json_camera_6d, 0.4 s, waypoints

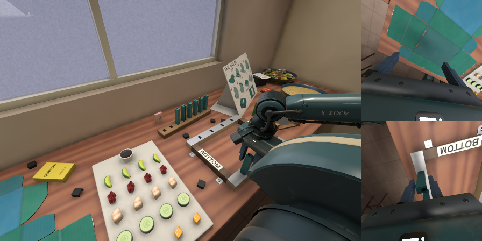R 220 132 491, 0 81 59, -59 -48 65, 35. L -521 272 91, 0 81 59, 58 -48 65, 110. Base. Camera 490, 0 -81 -59
{"right": {"position": [0.220, 0.132, 0.491], "rotation": [-0.806, 0.350, -0.476, -0.591, -0.477, 0.651], "gripper": 0.035}, "left": {"position": [-0.521, 0.272, 0.091], "rotation": [-0.812, -0.346, 0.471, 0.584, -0.480, 0.654], "gripper": 0.110}, "base": [0.000, 0.000, 0.000]}

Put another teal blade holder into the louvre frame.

{"right": {"position": [0.211, 0.085, 0.474], "rotation": [-0.801, 0.351, -0.485, -0.598, -0.470, 0.649], "gripper": 0.035}, "left": {"position": [-0.521, 0.272, 0.091], "rotation": [-0.812, -0.346, 0.471, 0.584, -0.480, 0.654], "gripper": 0.110}, "base": [0.000, 0.000, 0.000]}
